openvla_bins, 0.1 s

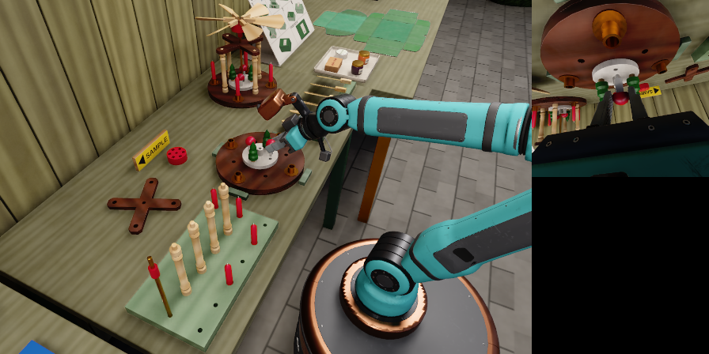R 21 -89 1043, -67 27 69, -43 62 -66, 28. Camera 742, 0 -73 -68

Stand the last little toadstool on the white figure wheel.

128 129 129 128 128 128 36
